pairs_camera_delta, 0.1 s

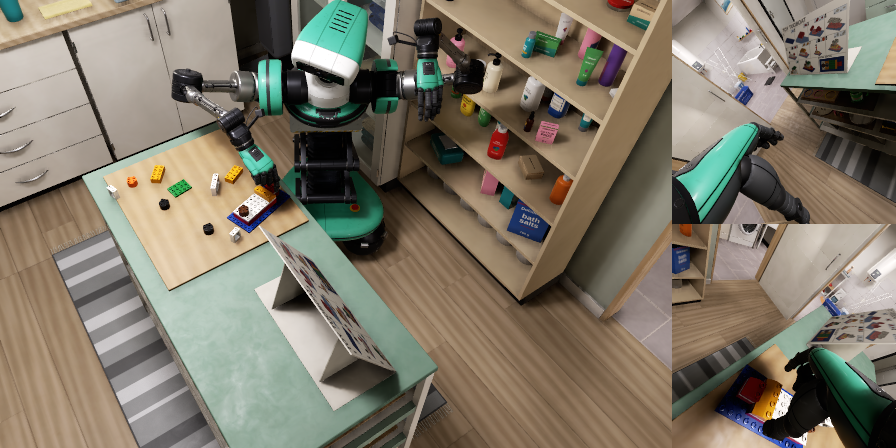R -219 -131 1787, -5 62 78, 79 50 -36, 53, tips 15 1 125, 15 93 126, 6 44 74, -10 40 66, -22 40 58. L 253 -361 1757, -1 64 77, -6 -77 63, 96, tips 15 12 123, 21 -106 124, 4 -106 125, -13 -107 122, -28 -104 102. Base. Camera 1412, 1 -63 -78

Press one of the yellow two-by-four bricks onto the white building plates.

R: position x=+0 y=+1 z=+0 grip=+11 thumb thumb_x=+0 thumb_y=-8 thumb_z=+0 index index_x=+5 index_y=+7 index_z=-1 middle middle_x=-1 middle_y=+12 middle_z=+32 ring ring_x=+0 ring_y=+0 ring_z=+0 little little_x=+0 little_y=+0 little_z=+1 | L: position x=+0 y=+0 z=+0 rotation rx=+0.1 ry=-0.1 rz=+0.0 thumb thumb_x=+0 thumb_y=+0 thumb_z=+0 | base forward=+0 left=+0 turn_left=+0.0
